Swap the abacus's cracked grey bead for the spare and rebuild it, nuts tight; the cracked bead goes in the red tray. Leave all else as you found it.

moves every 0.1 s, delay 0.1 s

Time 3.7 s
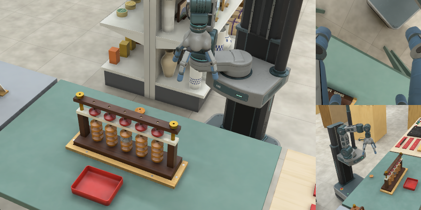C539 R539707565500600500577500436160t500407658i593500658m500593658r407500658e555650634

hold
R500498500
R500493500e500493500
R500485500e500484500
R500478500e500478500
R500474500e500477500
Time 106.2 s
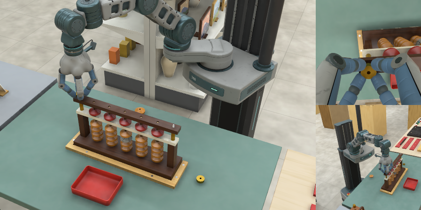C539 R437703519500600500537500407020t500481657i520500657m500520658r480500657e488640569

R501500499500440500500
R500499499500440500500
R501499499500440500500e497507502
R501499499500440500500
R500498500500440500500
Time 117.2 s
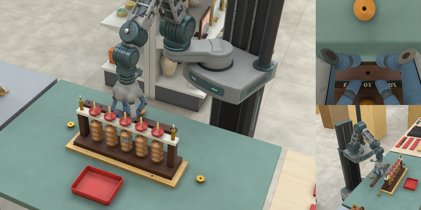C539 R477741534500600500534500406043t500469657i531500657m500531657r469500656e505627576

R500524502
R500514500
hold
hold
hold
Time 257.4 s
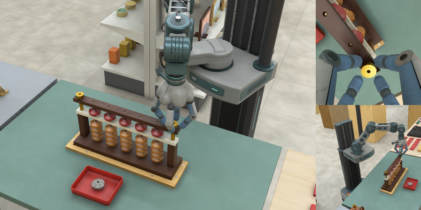C539 R516703481501600500599499484037t500472657i528500657m500528657r473500657e521633553

R500500500500440500500
R499500500500440500500
R500500500500439500500
R501500500499443500500
R500500500499464500500
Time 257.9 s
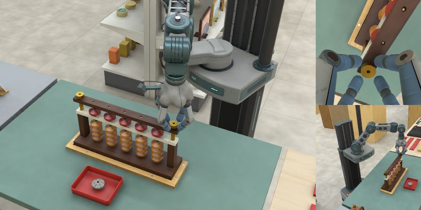C539 R516703481501600501558499581037t500472657i528500657m500528657r473500657e521634552

R499499500500486500500
R500500500
hold
Rt500504500i495500500m500495500r504500500
R500499500500501500500
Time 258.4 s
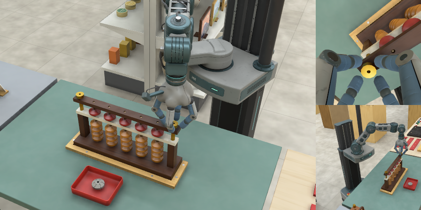C539 R516703481501600501529499596037t500472657i528500657m500528657r473500657e521634553

R500500499500502500500t500504500m500495500
R500500500500502500500t500504500i495500500m500495500r504500500
R500500500500503500500t500504500i495500500m500495500r504500500
R500500500500504500500t500504500i501500500m500499500
R500500500500508500500t500501499i496500498m500497498r502500499e499504501
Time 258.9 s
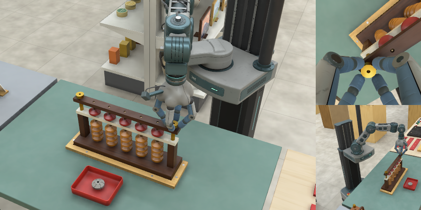C539 R516703481501600500532499595026t500477657i522500658m500522658r478500657e521634553

R500500500500528500500t500505497i489500495m500489495r509500496
R500500501500548500500t500507496i484500493m500485493r512500494
R500500500500558500500t500508496r512500494
R500500500500561500500t500508496i486500493m500486493r513500493
R500500500500562500500t500509496i484500492m500484492r515500492
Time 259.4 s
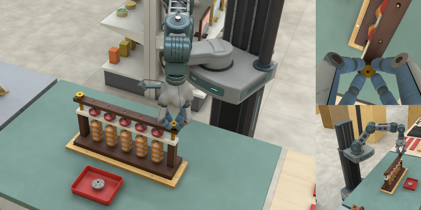C539 R516703481501600500580499559021t500479656i520500657m500520657r480500656e521634553

R500500500500561500500t500509496i483500491r516500492e500500500
R500500500500561500500
R500500500500561500500m500484492
R500500500501561500500
R500499500501561500500
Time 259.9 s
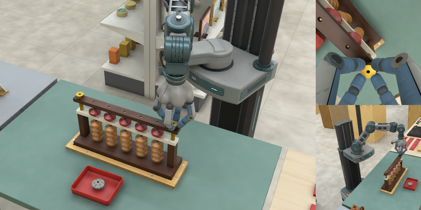C539 R516703481500600499588499453021t500480656i520500657m500520657r480500656e521632553

R500499500500561500500e500502500
R500500500500561500500
R500500500500561500500
R500500500500561500500
R500499500500561500500
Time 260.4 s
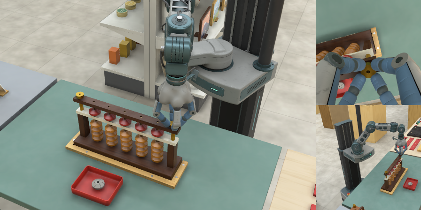C539 R516703481500600500497500400021t500480656i520500657m500520657r480500656e522632553

R500500500500561500500
R500500500500561500500
R500499500499560500500
R500499500500560500500e499502501
R500500500500561500500
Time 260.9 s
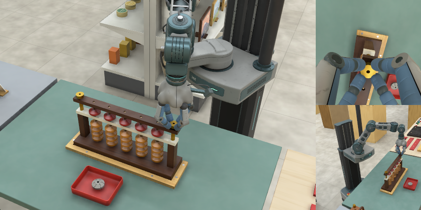C539 R516703481500600500409500458021t500480656i520500657m500520657r480500656e522630552

R500500500500561500500
R500499500500561500500
R500499500500561500500
R501500500499561500500
R500500500500561500500
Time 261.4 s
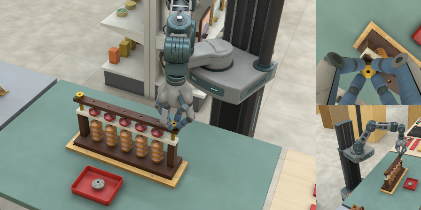C539 R516703481500600501422500563021t500480656i520500657m500520657r480500656e523630552

R500499500500557500500
R500500500500536500500
R500499500500514500500
Rt500507497i486500493m500486493r513500493
Rt500505498i489500495m500489495r511500495
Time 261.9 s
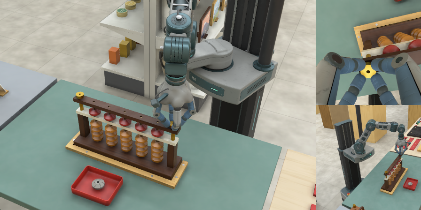C539 R516703481501600500488500599021t500480656i520500657m500520657r480500656e523629552

Rt500504498i492500496m500491496r508500496
R500500500500498501500t500501500i497500499m500497499r503500499
R500500500500496501500t500499500i501500500m500501500r499500500
R500500500500495500500t500497500i503500500m500503500r497500500
R500500500500492500500t500496500i504500500m500504500r496500500e497505501
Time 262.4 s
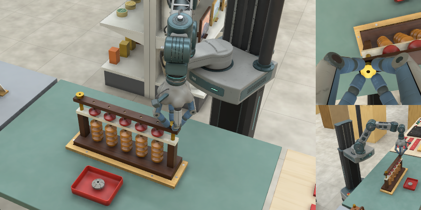C539 R516703481500600500486499599023t500479656i521500657m500521657r479500657e523629552

R500500500500474500500
R500500500500454500500t500499500
R500500499500444500500t500499500i503500500m500503500r498500500
R500500500500442500500t500498500m500503500r498500500
R500500501500441499500t500497501i503500500r498500501
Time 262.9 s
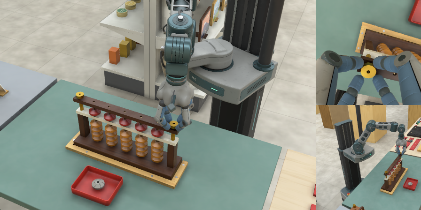C539 R516703481499600500434499575031t500475656i525500657m500525657r475500657e523630552

R500500501500441499500m500502500r498500501
R500500500500442500500
R500500500500442500500
R500500500500442500500e498505500
R500500500500442500500
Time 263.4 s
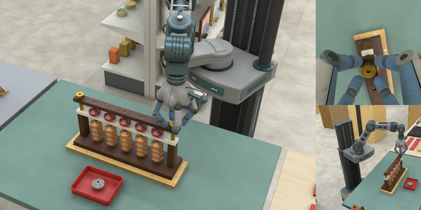C539 R516703481500600500403500477036t500472657i528500657m500528657r473500658e522630553

R500500500500442500500
R500500500500442500500
R500500500500442500500
R500500500500442500500
R500500500500441500500
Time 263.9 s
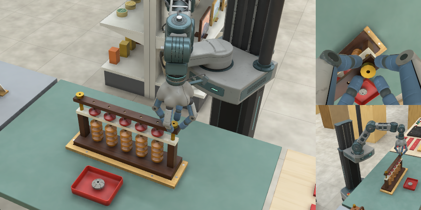C539 R516703481500600500472500404037t500472657i528500657m500528657r473500658e522631553

R500500500500441500500
R500499500500442500500
R500500500500442501500e501503500
R500500500500442501500
R500500500500442500500
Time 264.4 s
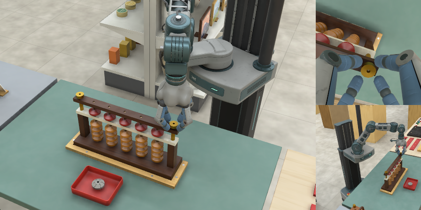C539 R516703481500600500571500430037t500472657i528500657m500528657r473500658e522632553

R500499500500442500500
R500500500500446500500e499504500
R501500500500465500500
hold
R500500500
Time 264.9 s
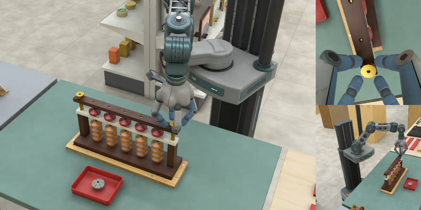C539 R516703481500600500599500515037t500472657i528500657m500528657r473500658e521634553

hold
hold
R500500500500500500500
Rt500505500i496500500m500495500r505500500
R500500500500501500500
R500500500500502500500t500505500i496500500r505500500
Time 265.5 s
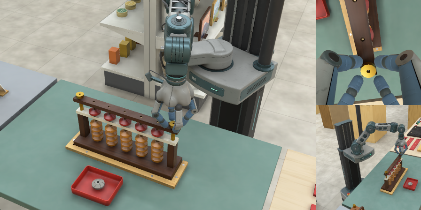C539 R516703481500600500599500517033t500474657i527500657m500526657r474500658e521633553

R500500500500503500500t500505500i496500500m500495500r505500500
R500500500500503500500t500505500i496500500m500495500r505500500
R500499500500504500500t500499500i496500500r505500500
R500500500500516500500t500499500i498500500m500501500r501500500
R500500500500537500500t500506497i494500497m500493496r507500496
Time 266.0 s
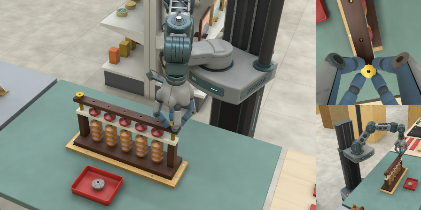C539 R516703481500600500600500509024t500478658i522500658m500521658r480500658e521633553

R500500501500551500500t500511495i487500493m500487493r514500492
R500500500500556500500t500514494i482500491m500481491r520500490
R500499500500557500500r519500490e500500500
R500499500500558500500m500483492
R500499500500558500500
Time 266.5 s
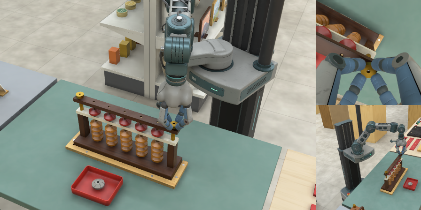C539 R516704481500600500566500425020t500480657i520500657m500520657r481500657e522632553

R501499500500557500500
R501499500500557500500
R501499500500557500500e500500501
R501499500500557500500
R501499500500557500500
